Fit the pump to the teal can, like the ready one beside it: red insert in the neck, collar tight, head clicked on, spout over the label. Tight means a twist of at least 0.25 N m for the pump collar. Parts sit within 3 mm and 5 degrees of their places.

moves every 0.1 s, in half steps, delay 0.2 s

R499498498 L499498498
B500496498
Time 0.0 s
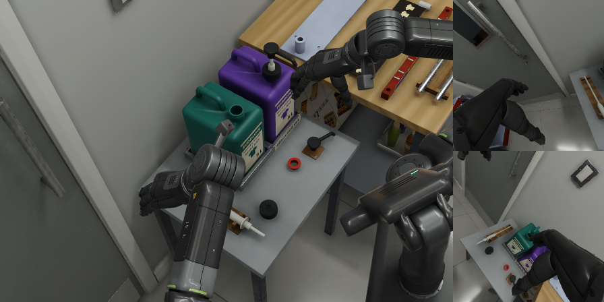C556 R532740444500600500404500527096t515488623i521606624m504606625r487607622l472604602e632706432 L456741381500600500596500473096t515512623i521394624m504394625r487393622l472396602e468710297

B499486492
B498472484
B497460476
B496451471
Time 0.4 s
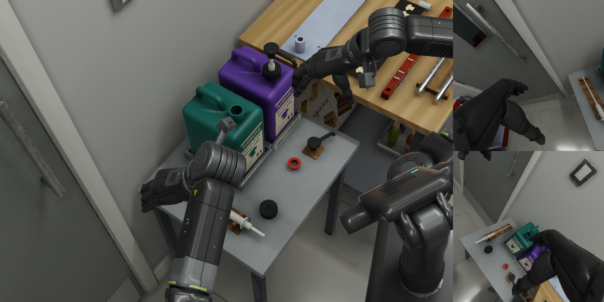C556 R535740448500600500404500529096t515488623i521606624m504606625r487607622l472604602e636706435 L458741387500600500596500471096t515512623i521394624m504394625r487393622l472396602e469710305

B495446469
B495447470
B496452473
B497463478
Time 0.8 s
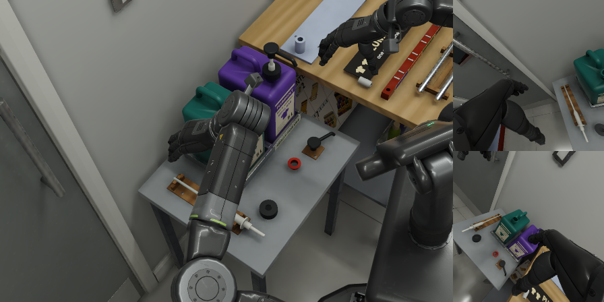C556 R554740472500600499407500537096t515488623i521606624m504606625r487607622l472604602e652706449 L472741418500600500593500463096t515512623i521394624m504394625r487393622l472396602e475710333

B498475486
B499490494
hold
hold
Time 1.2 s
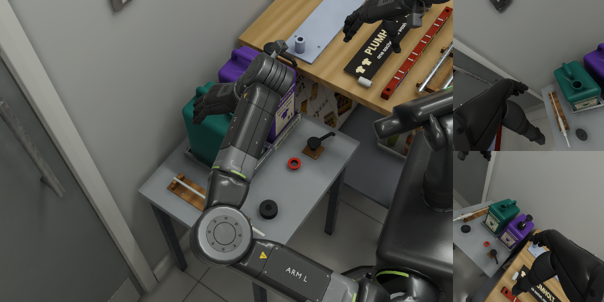C556 R565740483500600499409500542096t515488623i521606624m504606625r487607622l472604602e661706456 L481741433500600500591500459096t515512623i521394624m504394625r487393622l472396602e479710347

hold
hold
hold
hold
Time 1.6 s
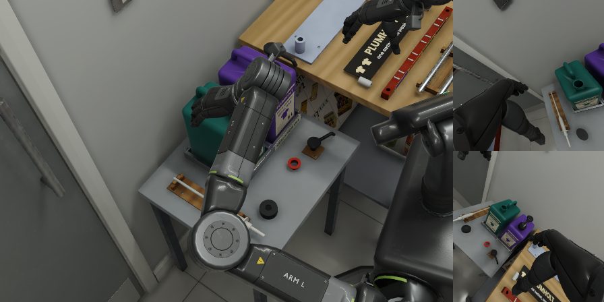C556 R564740482500600500409500541096t515488623i521606624m504606625r487607622l472604602e661706456 L480741431500600500591500459096t515512623i521394624m504394625r487393622l472396602e479710347

hold
hold
hold
hold
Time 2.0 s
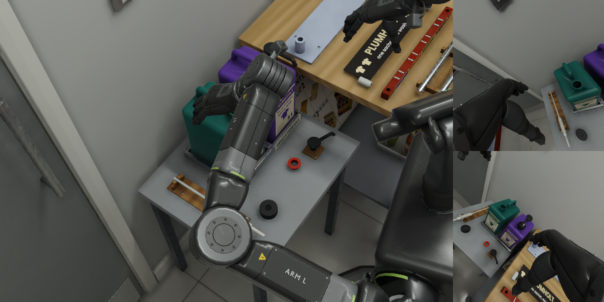C556 R564740482500600500409500541096t515488623i521606624m504606625r487607622l472604602e661706456 L480741432500600500591500459096t515512623i521394624m504394625r487393622l472396602e479710347

hold
Rr500499500
Ri501500500m501500500r500480501l501492504
Ri502500500m502500500r501448487l503463506
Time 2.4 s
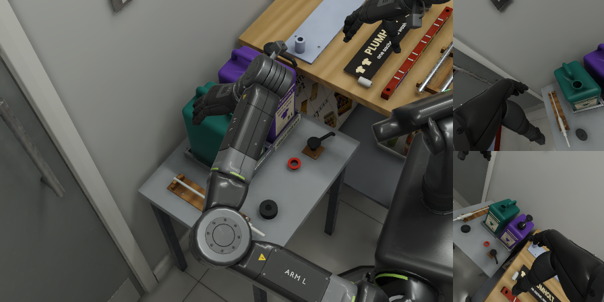C556 R564740482500600500409500541096t515488623i521606624m504606625r487606622l472604602e661706456 L480741432500600500591500459096t515512623i521394624m504394625r487393622l472396602e479710347

Ri502500500r502438457l507439486
Rr502460448l506448460
Rr502488462l504475456
Rr501499488l500497472
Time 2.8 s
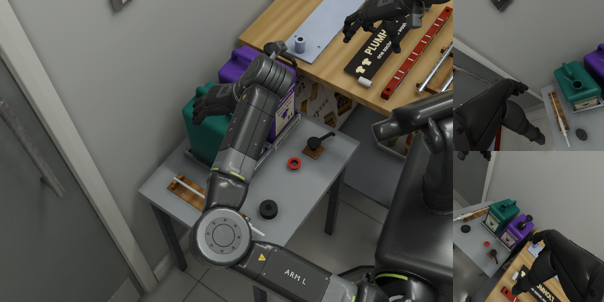C556 R564740482500600500409500541096t515488623i523605624m506606625r489540582l478542588e661706456 L480741432500600500591500459096t515512623i521394624m504394625r487393622l472396602e479710347

Rr500500498l500500492
Rr500500498l501500498
Rr500500498l501500498 Lr500502500
Rr500500498 Li501500500m501500500r500520501l501508504
Rr500500498 Li502500500r501552487l503537506
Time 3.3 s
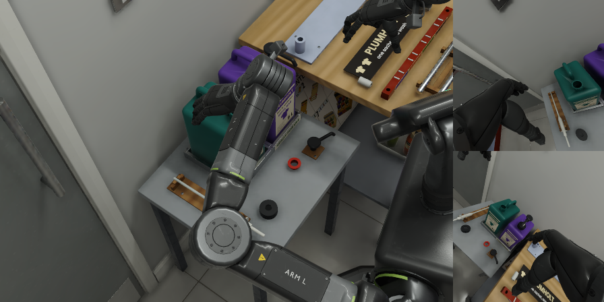C556 R564740482500600500409500541096t515488623i523606624m506606625r490540568l479538561e661706456 L480741432500600500591500459096t515512623i521394624m504394625r487394622l472396602e479710347

Li502500500m502500500r502561457l507561486
Lr502540448l506552460
Lr502512463l504525456
Lr501501488l500503472
